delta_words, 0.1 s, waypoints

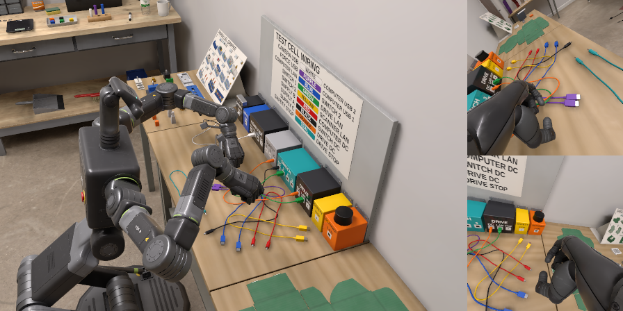R 39 942 1061, 5 97 25, 99 0 -17, 8, tips 18 30 107, 18 64 108, 7 43 74, -10 41 66, -22 39 60. L -28 1124 1425, -13 99 -5, -39 0 92, 14, tips 17 -27 107, 17 -67 108, 6 -43 74, -10 -40 66, -22 -39 60. Base. Camera 1183, 0 59 81, 100 0 0

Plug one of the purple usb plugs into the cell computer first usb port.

R right 0t500500500i500500500m500500500r500500500l500500499 L left 2 down 3 near 27 cw 18 tipright 1 close 1t500499500i500500500m500500500r500500500l500500500 B500501500
